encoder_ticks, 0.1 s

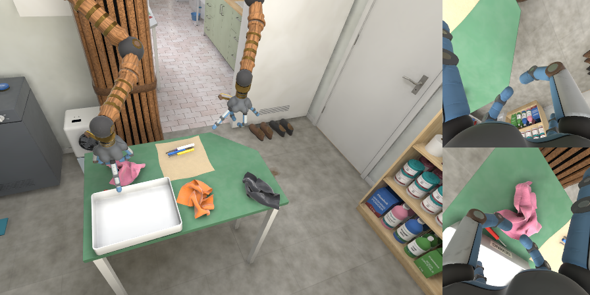R joints -71 48 105 88 -54 -91 -117, 518 -102 954, -26 0 -97, -1 100 0, 29, tips 0 -24 163, 146 0 158, 0 24 163, -146 0 157. L joints 88 79 -137 104 62 -49 42, 405 550 969, 0 0 -100, -98 -17 0, 26, tips 0 23 163, 146 0 158, 0 -23 163, -146 0 158. Torso joints 675. Base. Camera 1378 15 1860, -64 30 -70, 34 94 9
1236,2590,3243,3053,1438,1013,713,29,0,-24,163,146,0,158,0,24,163,-146,0,157,3046,2948,490,3231,2750,1488,2523,26,0,23,163,146,0,158,0,-23,163,-146,0,158,675,0,0,2048

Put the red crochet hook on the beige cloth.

1231,2600,3241,3044,1403,961,727,28,0,-24,163,146,0,158,0,24,163,-146,0,158,3046,2948,490,3231,2750,1488,2524,26,0,23,163,145,0,158,0,-23,162,-146,0,158,675,0,0,2048
